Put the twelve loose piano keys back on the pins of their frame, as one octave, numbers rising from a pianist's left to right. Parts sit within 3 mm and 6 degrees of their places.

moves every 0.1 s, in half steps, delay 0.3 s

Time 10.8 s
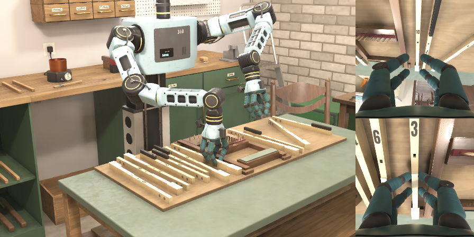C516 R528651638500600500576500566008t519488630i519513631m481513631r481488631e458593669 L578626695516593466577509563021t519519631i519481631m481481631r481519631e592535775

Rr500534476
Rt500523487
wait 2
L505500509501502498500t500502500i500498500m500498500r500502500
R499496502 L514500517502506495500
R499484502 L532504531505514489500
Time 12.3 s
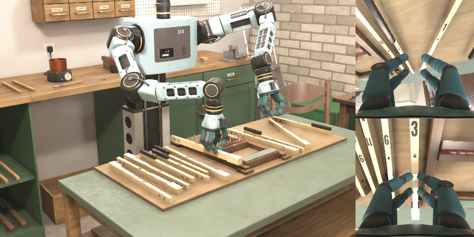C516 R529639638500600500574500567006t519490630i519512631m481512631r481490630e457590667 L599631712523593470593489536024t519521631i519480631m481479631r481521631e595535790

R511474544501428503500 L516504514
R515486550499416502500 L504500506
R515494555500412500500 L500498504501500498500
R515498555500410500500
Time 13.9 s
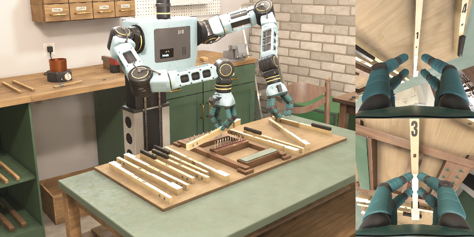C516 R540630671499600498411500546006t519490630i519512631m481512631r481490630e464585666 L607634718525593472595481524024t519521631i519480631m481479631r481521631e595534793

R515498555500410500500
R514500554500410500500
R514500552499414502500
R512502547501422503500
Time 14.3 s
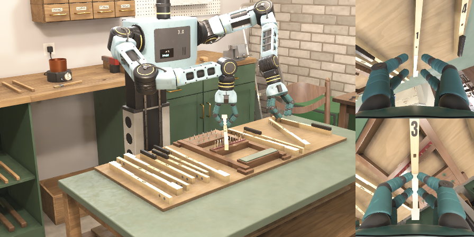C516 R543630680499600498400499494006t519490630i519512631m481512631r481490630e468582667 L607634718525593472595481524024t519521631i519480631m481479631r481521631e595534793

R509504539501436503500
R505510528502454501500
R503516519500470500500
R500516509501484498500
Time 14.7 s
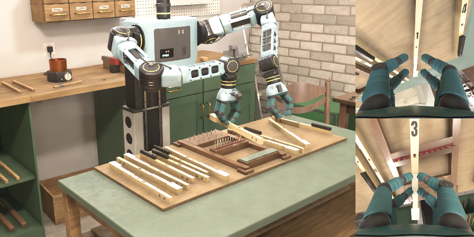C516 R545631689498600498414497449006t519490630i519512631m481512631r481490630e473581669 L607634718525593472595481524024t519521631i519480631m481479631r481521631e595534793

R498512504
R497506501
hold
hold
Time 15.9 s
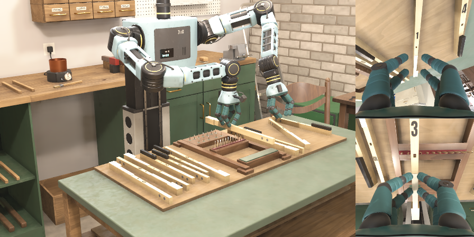C516 R546634691499600498422498438006t519490630i519512631m481512631r481490630e473581670 L606634718525593472595481524024t519521631i519480631m481479631r481521631e595534793

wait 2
R498500499498498499500
hold
R498504499
R498506499
R498508499500500500500
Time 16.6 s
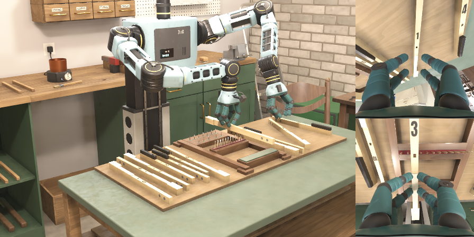C516 R546634691499600498422498437006t519489630i519512630m481512630r481490630e473581670 L606634718525593472595481524024t519521631i519480631m481479631r481521631e595534793

R497510501
R496510500
R496512500
R496512498
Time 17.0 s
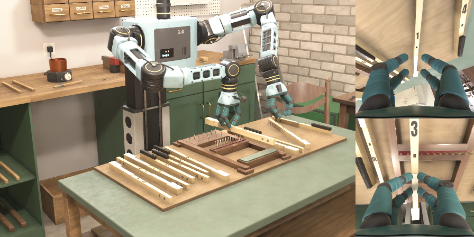C516 R546635691499600498422497437006t519489630i519512630m481512630r481490630e474582670 L606634718525593472595481524024t519521631i519480631m481479631r481521631e595534793

R498512499
R497512501
R497512501
R497510501
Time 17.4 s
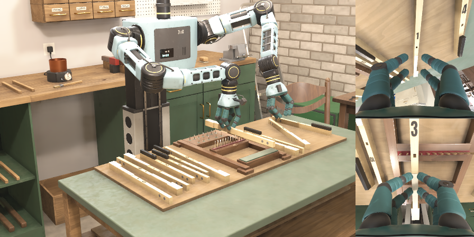C516 R546638690498600498422497437006t519489630i519512630m481512630r481490630e473583670 L606634718525593472595481524024t519521631i519480631m481479631r481521631e595534793

R497510501
R497510501
R497512501
R497512501e501510507
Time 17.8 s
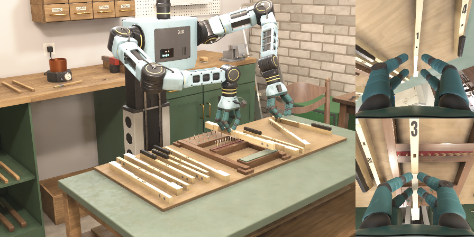C516 R546640691498600498422497437006t519489630i519512630m481512630r481490630e473583671 L606634718525593472595481524024t519521631i519480631m481479631r481521631e595534793

R497512501e501510507
R496508500e502508505
hold
hold
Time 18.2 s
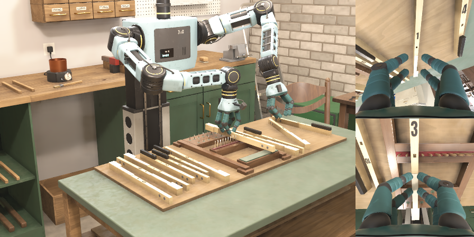C516 R546642691498600498422497437006t519489630i519512630m481512630r481490630e473585671 L606634718525593472595481524024t519521631i519480631m481479631r481521631e595534793

R498500499
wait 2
Rt500516493i500470482m500470482r500528483 L497494501
Rt500505498i500489495m500489495r500510495 L497490501
Rt500499500i500501500m500501500r500499500 L497482501
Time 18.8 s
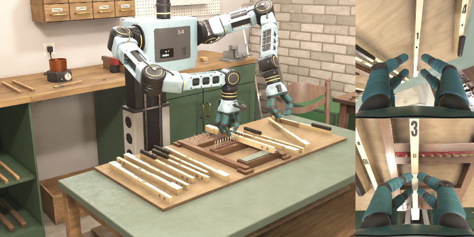C516 R546643691499600498422497437006t519489630i519512630m481512630r481490630e473585672 L606634718525593472595481524024t519521631i519480631m481479631r481521631e595534793

R497496501t500498500i500503500m500503500r500497500 L496474500
R497488501 L498466499
R496476500 L496460500
R496458500 L497458501
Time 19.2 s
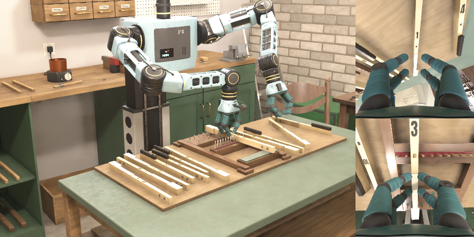C516 R546643691499600498422497437010t519487630i519514631m481514631r481487631e473585672 L606631718525593472595481524024t519521631i519480631m481479631r481521631e595533794

R496446500r500499500 L497458501
R497440501t500498500i500501500m500501500r500498500 L498464499
R498444499 L496472500
R498456499t500497501 L496482500
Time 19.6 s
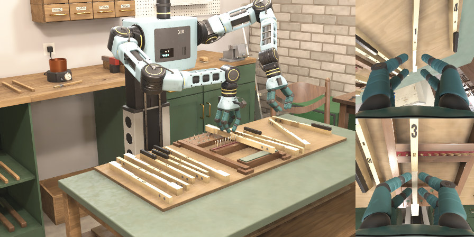C516 R546637691499600497422498437012t519487630i519515631m481515631r481486630e473583670 L606625718525593472595481524024t519521631i519480631m481479631r481521631e594530797

R498472499
R497486501
Ri500501500m500501500
hold
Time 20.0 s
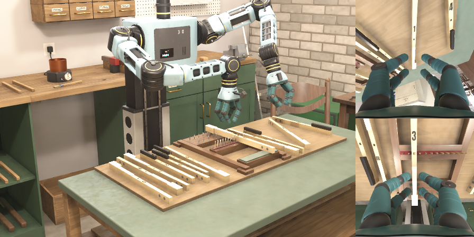C516 R546629690499600497422497437015t519484631i519516631m481516631r481484631e474580669 L606621718525593472595481524024t519521631i519480631m481479631r481521631e594529798

hold
L499498502
L504496506
L515494515501496498500
L532490531502490496500
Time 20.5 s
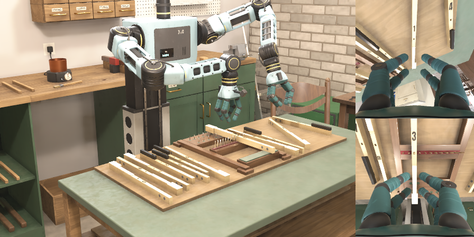C516 R546629691499600498422497437016t519484631i519516631m481517631r481484631e474580669 L606621718525593472595481524024t519521631i519480631m481479631r481521631e594529798

L551486553501482494500e495496541
L566484575499476493500e491498560
L572484590499472493500e488504571
L568490604499468497500e486516586
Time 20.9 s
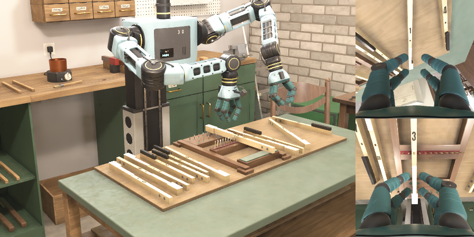C516 R546629690499600498422497437016t519484631i519516631m481517631r481484631e474580669 L611620723528592473594480529024t519521631i519480631m481479631r481521631e593529803

L559500609498468499500e483526589
L547512608497468503500
L532520597496470505500e479552583
L519526581496474505500e481566574
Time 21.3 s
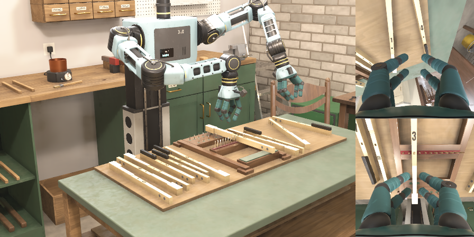C516 R546629691499600498422497437016t519484631i519516631m481517631r481484631e474580669 L623618739534591477587479544024t519521631i519480631m481479631r481521631e591531818

L506530557497480507500e485568555
L491532531496486509500e491576542
L476534505495492511500e496584524
Re501502503 L464534478495500511500e502590510
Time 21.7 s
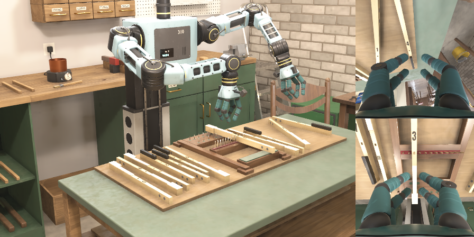C516 R546629691499600498422497437016t519484631i519516631m481517631r481484631e474580669 L628622753534592479580484558024t519521631i519480631m481479631r481521631e587541831

L452532455495508511500e508590492
L446524435496516509500e518578475
L440516422498522505500e519568460
L440506413499526502500e525550448
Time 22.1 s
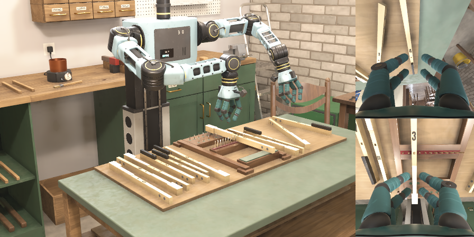C516 R546629691499600498422497437016t519484631i519516631m481517631r481484631e474580669 L623628751528593477580491559024t519521631i519480631m481479631r481521631e587554834

L441496411501528498500e526538440
L445488415502530495500e526526435
L452484425503530493500e524514441
L458480436504528491500e521504442
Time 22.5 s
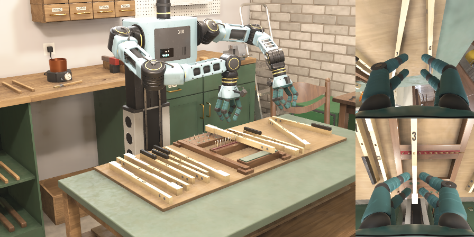C516 R546629691499600497422497437016t519484631i519516631m481517631r481484631e474580669 L614631737522594473588493548024t519521631i519480631m481479631r481521631e591564827

L467480446505524489500e519496447
L473480458505520489500e516492454
L479484467505516489500e512490462
L485486478503512493500e508490471
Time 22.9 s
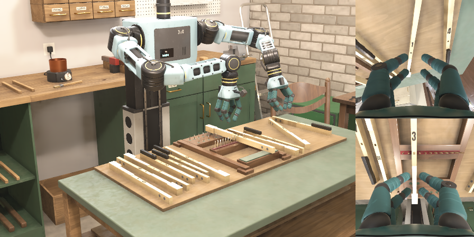C516 R546629691499600498422497437016t519484631i519516631m481517631r481484631e474580669 L607628725522593472594488532024t519521631i519480631m481479631r481521631e594566817

L490490487502506495500
hold
hold
hold
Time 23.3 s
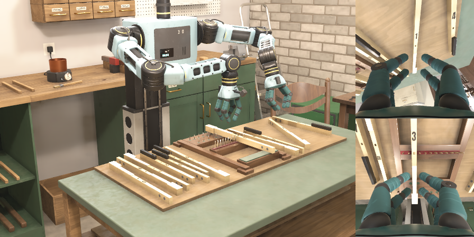C516 R546629691499600498422497437016t519484631i519516631m481517631r481484631e474580670 L604626721525593472595482525024t519521631i519480631m481479631r481521631e596564812

L503498493503502503500
L510500482508502508500
L521504461517500516500
L530510441525500522500
L538522427532500527500
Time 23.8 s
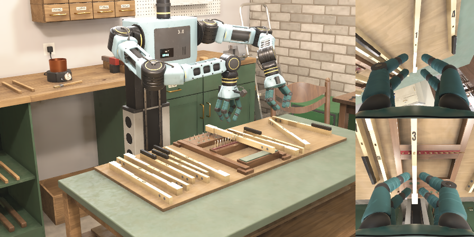C516 R546629691499600498422497437016t519484631i519516631m481517631r481484631e474580670 L605626720524593473595482524024t519521631i519480631m481479631r481521631e596564810

L538534423533502530500
L531550435528500525500
L521564452521500518500
L511574474511500509500
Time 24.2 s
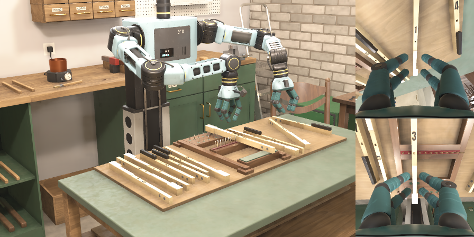C516 R546629691499600497422497437016t519484631i519516631m481517631r481484631e474580669 L610629711511599488597492522024t519521631i519480631m481479631r481521631e597567790

L504576491
L501570498
L499558502t500495500i500506500m500506500r500494500
L499542502
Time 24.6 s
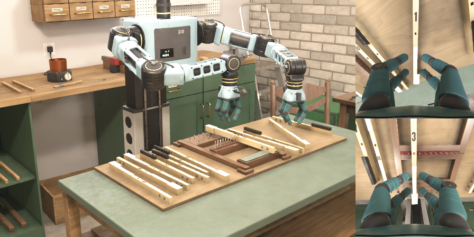C516 R546629690499600498422497437016t519484631i519516631m481517631r481484631e474580669 L614639703499600500598501521024t519521631i519480631m481479631r481521631e593572775

L497526501
Lt500495500i500506500m500506500r500494500
Lt500495500i500506500m500506500r500494500
L497500501t500495500m500506500r500494500
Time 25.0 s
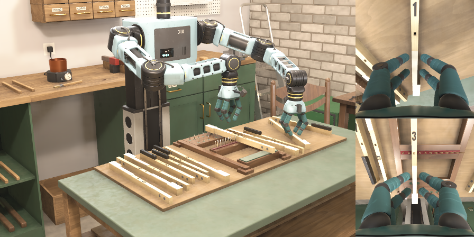C516 R546629691499600498422497437016t519484631i519516631m481517631r481484631e474580670 L614649703499600500598501521016t519516631i519484631m481484631r481516631e591575774

Lt500499500i500503499m500502499r500497499
Lt500490496i500517492m500517492r500483492
Lt500481489i500531481m500530481r500470481
R493498497t500496500i500504500m500504500r500495500 Lt500475485i500538473m500538473r500462473
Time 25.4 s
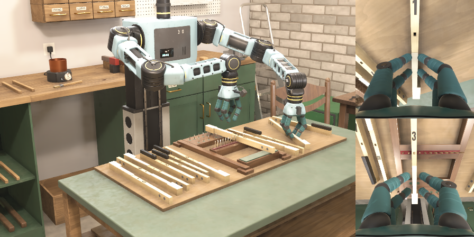C516 R546629691499600498422497437016t519484631i519516631m481517631r481484631e474580670 L614650703500600500598500521009t519513631i519487632m481487632r481513632e591575774

R485498489 L497496501
R471498476497500501500 L497488503
R453500462496500500500 L495478502
R432500442492500499500 L496462500
R411500424490500498500 L496448500
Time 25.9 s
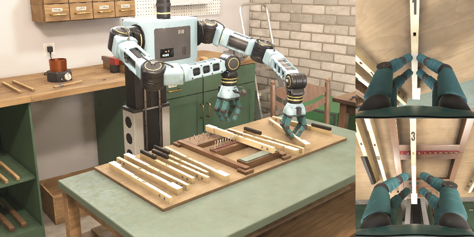C516 R545629689499600497422497437023t519480631i519519631m481519631r481481631e472580668 L614650703500600500598500521006t519511630i519488631m481489631r481511631e591575774

R397498411488500497500 L494436499500502500500
R389498404488500497500 L491430500500508500500
R386498402487502499500 L482430501502518501500
R385498399487502499500 L472436499503532499500
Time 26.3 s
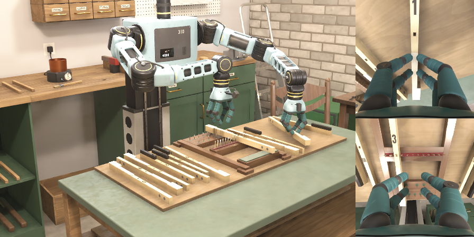C516 R534629679500600493422495437024t519480631i519520631m481520631r481479631e458579661 L614644703500600499598500521006t519511630i519488631m481489631r481511631e593572776

R383500399487502499500 L458450497503550499500
R383500399487500499500 L443466495501566498500
R385500399487500499500 L432480496500578500500
R385498399487500499500 L425490496502586501500
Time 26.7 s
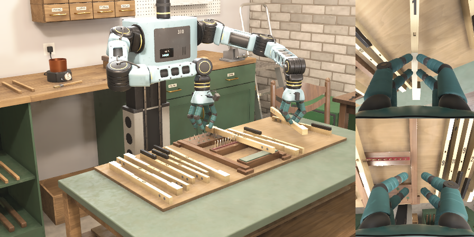C516 R515629662502599485422492438024t519480631i519520631m481520631r481479631e436576657 L611633702500600500600500509006t519511630i519488631m481489631r481511631e594568778

R386498400487502499500 L424496495502590501500
R385502399487502499500 L424498495503592499500
R386506400487502499500 L424498495503592499500
R386510402486500498500 L424498495502592501500
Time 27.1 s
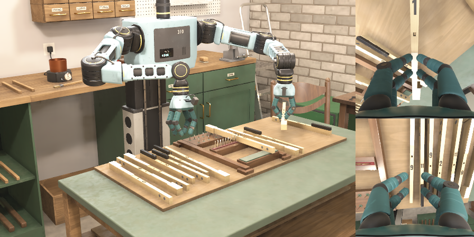C516 R496629644503598479422489439024t519480631i519520631m481520631r481479631e415570659 L600630701501600500593499464006t519511630i519488631m481489631r481511631e595568778

R389514405486500498500 L424498495502592501500t500478487i500537473e495494481
R397516411487500499500 L424500495502592501500
R411516424490502498500 L424500495502590501500
R431512439492500499500 L424500495502590501500
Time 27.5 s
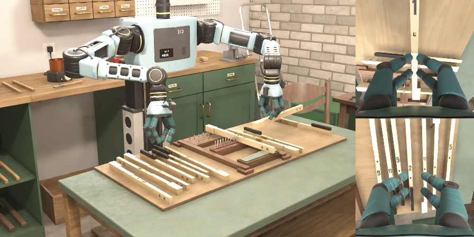C516 R477630627504596472421486440024t519480631i519520631m481520631r481479631e400564665 L587630700501600500561499420006t519511630i519488631m481489631r481511631e594568776

R450510459494500499500 L424498495502592501500
R473504477 L425498496503592499500
R488500493 L425498496503592499500
R496498500498500499500 L425500496502590501500
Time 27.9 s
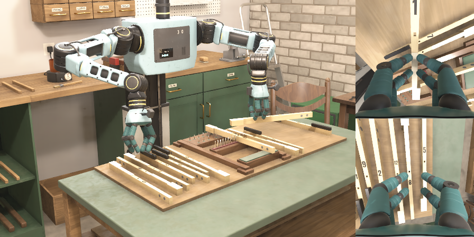C516 R462633614505594467421484441024t519480631i519520631m481520631r481479631e394561669 L574630699502600501511500401006t519511630i519489631m481489631r481511631e593567772

L427500497502588501500
L434500497500582500500
L442504499500570500500
L454510500500554500500
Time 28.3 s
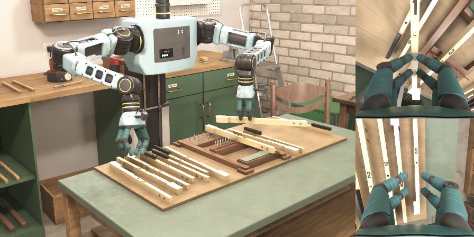C516 R460633611506594465421483441024t519480631i519520631m481520631r481479631e394561670 L561630697502600501458502409006t519511630i519489631m481489631r481511631e590567766

L470514500502536501500
L484516502500520500500
L493514501
L498510504
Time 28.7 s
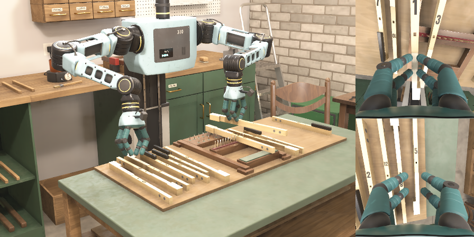C516 R459633611506594465421483441024t519480631i519520631m481520631r481479631e394561670 L552631697503600501426503433006t519511630i519489631m481489631r481511631e588568762

hold
hold
hold
hold
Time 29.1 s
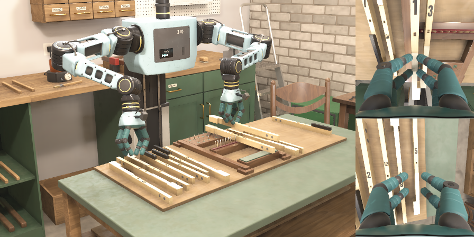C516 R460633612506594465421483441024t519480631i519520631m481520631r481479631e394561670 L550633696503600501422503437006t519511630i519489631m481489631r481511631e588569762

hold
R503498503
R504498506 L503498503500502500500
hold
Lt500478488m500537473
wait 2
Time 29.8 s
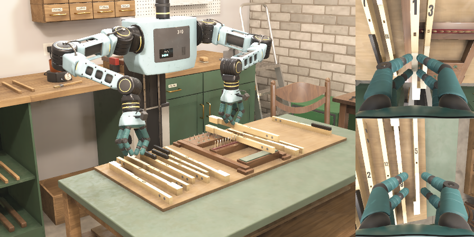C516 R460633612506594465421483441024t519480631i519520631m481520631r481479631e394561670 L550634697503600501422503438006t519511630i519489631m481489631r481511631e588569762

R499498502 L501500503
L503502499
L503504499500498500500
L503506499498498499500
L500510500
L499512502
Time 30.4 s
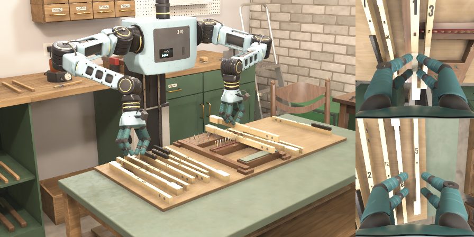C516 R460633612506594465421483441024t519480631i519520631m481520631r481479631e394561670 L551634696503600501422503438006t519511630i519489631m481489631r481511631e588569762

L498512504
L500510504
L501510503
L501512503
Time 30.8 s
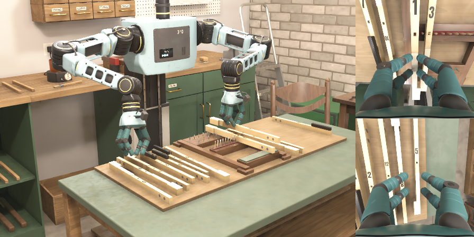C516 R460633612506594465421483441024t519480631i519520631m481520631r481479631e394561670 L551636696503600501422503437006t519511630i519489631m481489631r481511631e587570762

L501512503
L501512503
L500512504
L500512504
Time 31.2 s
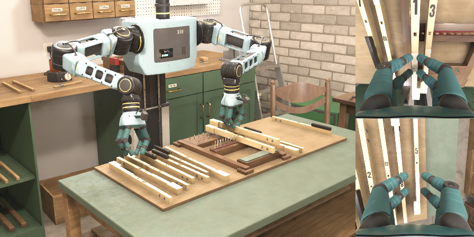C516 R460634612506594465421483441024t519480631i519520631m481520631r481479631e394561670 L551638696503600501422503437006t519511630i519489631m481489631r481511631e587570762

L500512504
L501512503
hold
L501506503
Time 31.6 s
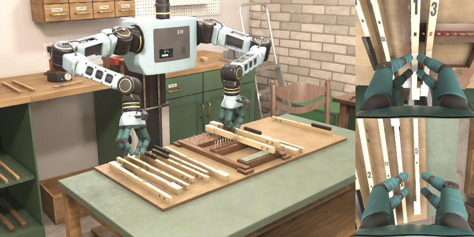C516 R460634612506594465421483441024t519480631i519520631m481520631r481479631e394561670 L551640696503600501422503437006t519511630i519489631m481489631r481511631e587571762

hold
hold
L501500503
L501494503
L501492503
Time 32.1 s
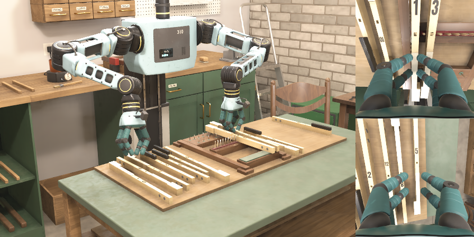C516 R460633612506594465421483441024t519480631i519520631m481520631r481479631e394561670 L551641696503600501422503437006t519511630i519489631m481489631r481511631e586572761

hold
L499494502499498497500
hold
L498500504t500479489i500537473
L500506504495498498500
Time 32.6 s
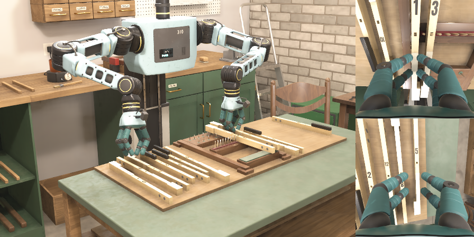C516 R460634612506594465421483441024t519480631i519520631m481520631r481479631e394561670 L551641696503600501422503437006t519511630i519489631m481489631r481511631e587572761

L498510505493500497500
hold
L498502504497500497500
hold
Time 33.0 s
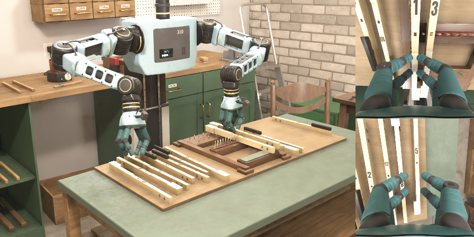C516 R460634612506594465421483441024t519480631i519520631m481520631r481479631e394561670 L551641696504600500423503437006t519511630i519489631m481489631r481511631e587572762

hold
hold
R497502501504500502500 L501500503t500486493i500527484m500527484r500475485
R494506499510500502500 Lt500497498i500507497m500507497r500494497
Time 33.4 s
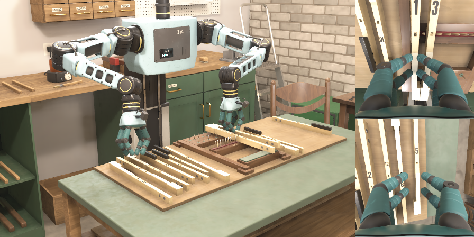C516 R460633612506594465421483441024t519480631i519520631m481520631r481479631e394561670 L551642696506600498423503437006t519511630i519489631m481489631r481511631e587572762

R488514497524500504500 Lt500502500i500498500m500498500r500502500
R484524493534500506500 L501496503t500502500i500497500m500497500r500502500
R480534491541500507500 L501488503
R480544491542500508500 L501478503t500501500
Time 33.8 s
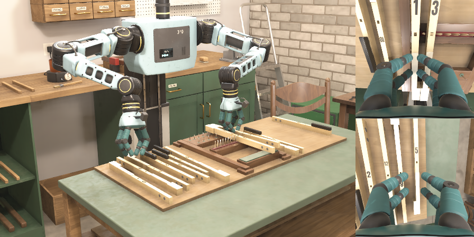C516 R459634612505595469421484441024t519480631i519520631m481520631r481479631e395562669 L551642696506600498423503437008t519513630i519488631m481488631r481512631e587572762

R485548495534500506500 L500462504t500499500
R490550498524500504500 L500452504t500501500i500498500m500498500r500502500
R496544500513500501500 L500446504t500501501
R497538503t500505500i500496500m500496500r500504500 L501450503t500502501r500502500
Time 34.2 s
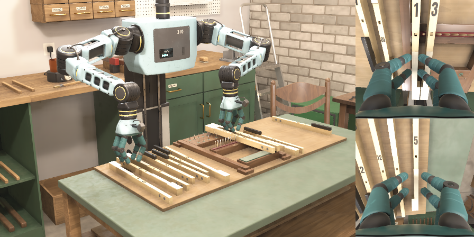C516 R456641610501600492421496439024t519480631i519520631m481520631r481479631e402566665 L551640696506600498423503437012t519514630i519486631m481486631r481514631e587571762

R498526504 L499462502i500499500
R499516502t500505500i500496500m500496500 L499476502r500501500
Rt500505500i500496500m500496500r500504500 L499486502t500501500
R501502503t500505500i500496500m500496500r500504500
